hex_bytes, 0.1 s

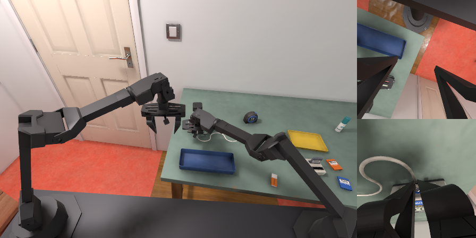R 100 683 656, 8 92 38, -100 6 6, 5. L -50 475 468, 1 100 -4, -100 1 3, 66. Camera 1514, 0 67 75, 100 0 0

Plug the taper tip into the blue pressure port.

7FD8088007F67FD94AFFF800800800800800800000
